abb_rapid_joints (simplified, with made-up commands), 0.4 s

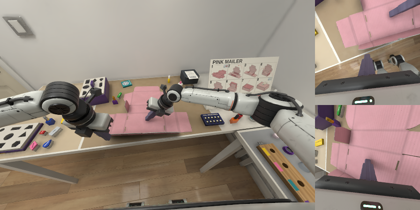R joints 72 24 -91 86 82 -50 60, 516 34 817, 15 50 -85, 4 -86 -50, 0. L joints 77 56 -81 130 78 -90 65, 367 200 898, 12 -3 -99, -15 -99 1, 0. Torso joints 351. Base. Head -3 47. Camera 146 -5 1321, 68 -4 -73, -5 -100 0
T_ROB_R: MoveAbsJ [72.4,24.2,-90.7,85.7,81.8,-50.0,59.8], v10, fine, tool0;
T_ROB_R: g_MoveTo 0.0;
T_ROB_L: MoveAbsJ [77.2,56.4,-80.7,130.5,77.7,-90.0,64.7], v10, fine, tool0;
T_ROB_L: g_MoveTo 0.0;
Set_torso [351.4];
Set_base [0.0,0.0,0.0];
Set_head [-3.1,46.9];

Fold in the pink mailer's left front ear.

T_ROB_R: MoveAbsJ [71.2,23.2,-92.0,83.8,81.1,-50.1,59.5], v50, fine, tool0;
T_ROB_L: MoveAbsJ [69.9,57.4,-86.1,126.8,67.6,-82.5,69.7], v200, fine, tool0;
Set_head [-3.0,47.0];
